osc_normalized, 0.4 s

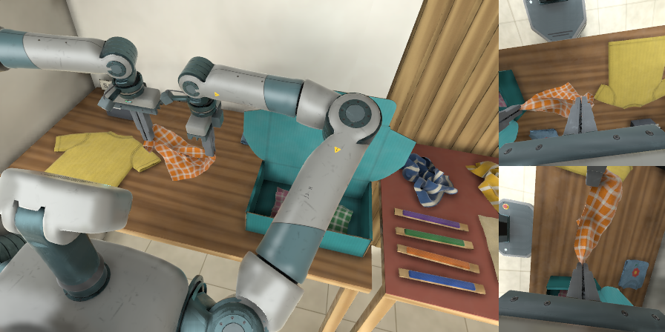R 529 -36 208, 18 0 -98, 98 0 18, 2. L 520 145 230, 17 0 -99, 0 100 0, 2. Base. Camera -126 -287 840, 70 15 -70, 24 -97 3

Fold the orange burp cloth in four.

[-0.298, 0.001, -0.148, -0.002, 0.097, 0.001, 0.99, -0.301, 0.000, -0.153, -0.001, 0.089, 0.001, 1.00, 0.000, 0.000, 0.000]
